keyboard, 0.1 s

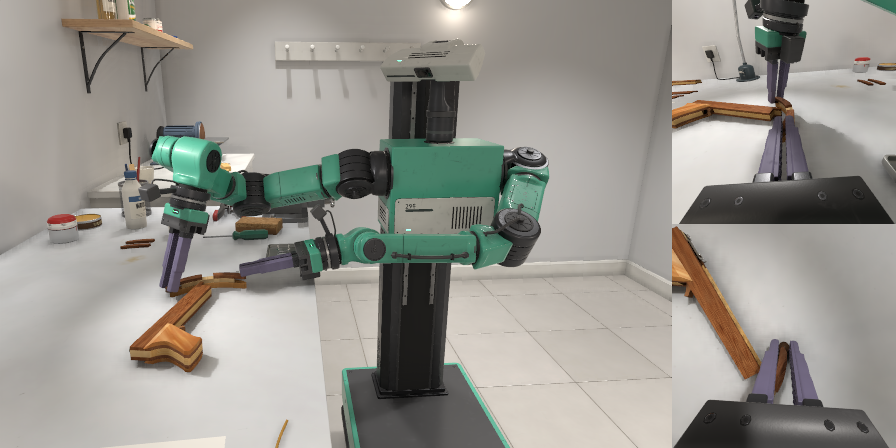R -295 336 773, -23 94 -26, -76 0 65, 15. L -167 327 819, -97 15 -19, -20 0 98, 4. Camera 363, 0 28 96, 100 0 0

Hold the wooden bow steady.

R> d2 w2 x2 L> z3
